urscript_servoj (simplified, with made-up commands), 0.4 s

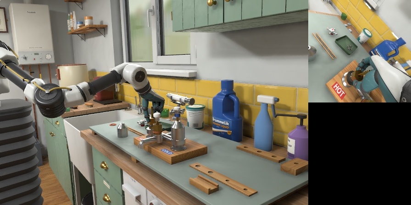R joints 25 52 81 60 -75 -18, 506 -532 152, 0 0 -100, 98 19 -1, 28, tips 15 25 124, 24 68 125, 7 68 125, -10 43 56, -22 42 51. Torso joints 455. Base. Camera -172 -1388 416, 62 76 -18, 77 -64 -4
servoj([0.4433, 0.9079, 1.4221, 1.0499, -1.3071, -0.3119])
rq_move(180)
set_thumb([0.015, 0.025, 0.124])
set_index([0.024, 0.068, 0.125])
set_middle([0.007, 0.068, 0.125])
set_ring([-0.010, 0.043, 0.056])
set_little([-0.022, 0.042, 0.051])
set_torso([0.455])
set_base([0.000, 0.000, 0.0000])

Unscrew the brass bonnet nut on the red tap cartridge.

servoj([0.4977, 0.9047, 1.3466, 1.1362, -1.3500, -0.4953])
rq_move(220)
set_thumb([0.016, 0.046, 0.118])
set_index([0.023, 0.059, 0.122])
set_middle([0.006, 0.060, 0.122])
set_little([-0.021, 0.041, 0.051])
